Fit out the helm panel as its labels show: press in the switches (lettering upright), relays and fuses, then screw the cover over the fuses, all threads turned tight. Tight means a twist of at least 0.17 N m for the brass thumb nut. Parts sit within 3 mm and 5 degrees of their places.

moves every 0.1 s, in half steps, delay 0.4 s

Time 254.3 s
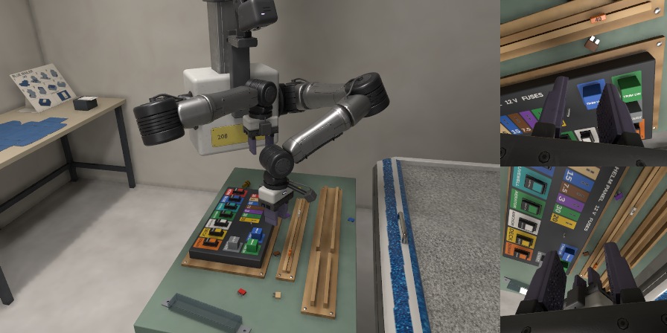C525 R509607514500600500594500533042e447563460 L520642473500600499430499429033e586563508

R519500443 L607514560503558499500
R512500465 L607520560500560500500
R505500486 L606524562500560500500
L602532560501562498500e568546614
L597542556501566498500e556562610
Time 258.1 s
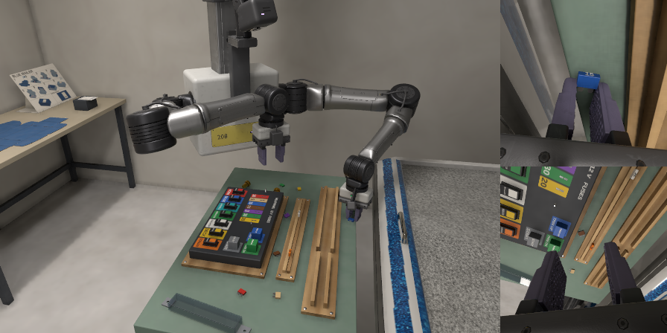C525 R515607495501600500594499534042e442567458 L585669511500600500418500557018e635587566

R562536508480460469500 L451444486524552536500
R547540503486472478500 L439448480524556540500
R528540497493486488500 L432454478520554545500e478490437
R514532497496494495500 L430458479518552548500e477502438
R508518498e504506501 L431460477514550551500e475518440
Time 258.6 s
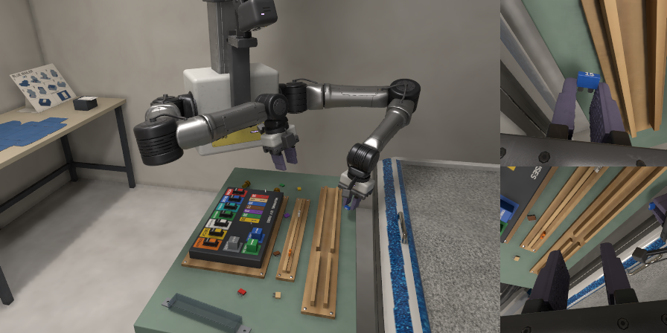C525 R529613497528596492575483564035e446574458 L580656510487598512434482573018e635583565

R503508499e500496500 L430464479511548556500e476528443
R500502500 L431466477507546558500
R500502500 L431470477505542561500
L432470478503538563500
L437472479501534563500
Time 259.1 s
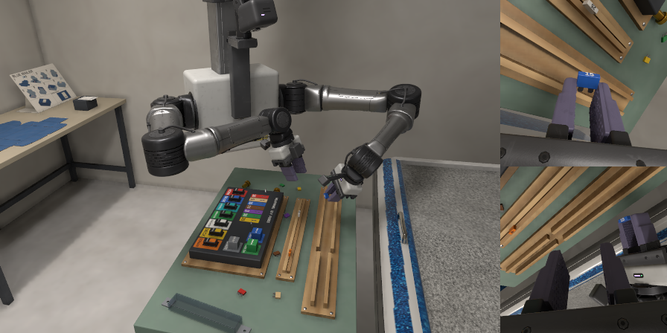C525 R535621497536593490566482573035e449581457 L562643504460582541492452587018e629583549

L446474480498528564500
L460482488497520554500e473544472
L476490493498514539500e481532482
L488494497499508523500e488520489
L497496498500504514500e495510497
